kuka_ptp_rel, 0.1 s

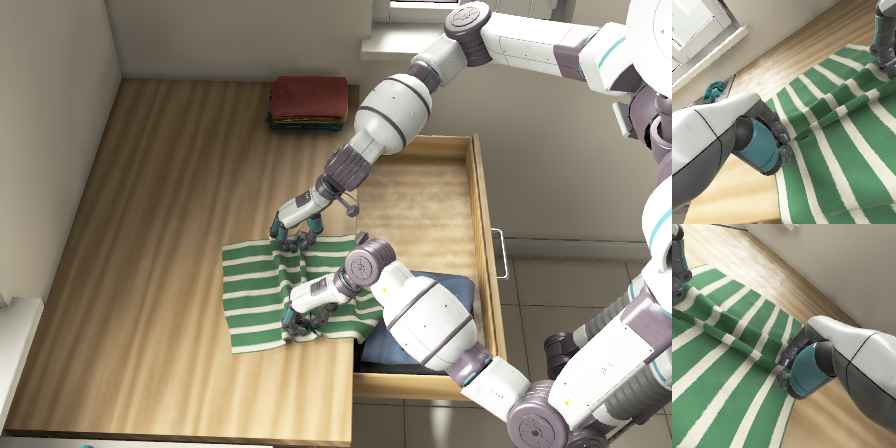R joints 82 51 -88 98 36 -49 60, 747 -229 133, -1 0 -100, 99 11 -1, 9, tips 23 49 149, 29 75 151, 6 82 152. L joints 46 13 -40 99 -2 -84 48, 715 0 132, 1 0 -100, -99 -13 -1, 6, tips 23 -50 148, 30 -73 151, 6 -80 152. Torso joints 496. Base. Camera 682 1061 1618, -1 -67 -74, -100 1 1

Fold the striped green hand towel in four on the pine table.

R: PTP_REL {A1 0.02, A2 -0.13, A3 0.01, A4 -0.23, A5 0.12, A6 0.05, A7 -0.13}
R: GRIP(0.0)
R: SET_index({index_x 0.0, index_y -1.2, index_z -0.2})
R: SET_middle({middle_x 0.0, middle_y -1.4, middle_z -0.2})
L: PTP_REL {A1 0.10, A2 -0.06, A3 0.04, A4 -0.24, A5 0.05, A6 0.11, A7 -0.05}
L: GRIP(0.0)
L: SET_index({index_x 0.0, index_y 1.0, index_z 0.0})
L: SET_middle({middle_x 0.0, middle_y 1.2, middle_z 0.5})
